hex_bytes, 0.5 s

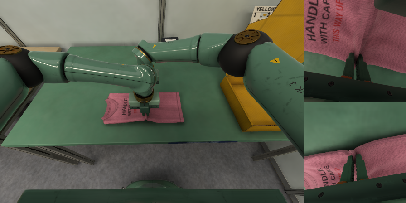R -28 453 388, -1 100 1, 100 1 3, 7. L -29 454 262, 0 100 0, 100 0 4, 7. Base. Head 0 54. Camera 502, 0 81 58, 100 0 0

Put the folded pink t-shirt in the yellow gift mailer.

80E7FB5AF8007F07FFF357FB8095AC800800800FFF800800800800800
